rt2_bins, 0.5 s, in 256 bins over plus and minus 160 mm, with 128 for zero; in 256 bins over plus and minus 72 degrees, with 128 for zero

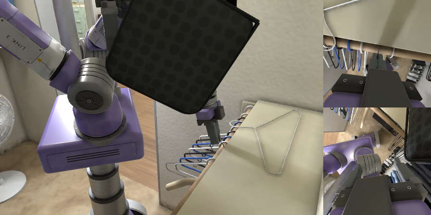R 93 -230 1335, 0 0 -100, 0 -100 0, 94. L 392 -156 966, 20 -19 -96, -71 -71 0, 5. Camera 86 -827 1458, 17 88 -45, 98 -21 -4

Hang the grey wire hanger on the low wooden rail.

0 128 128 128 128 128 128 0 132 124 121 128 128 128 255
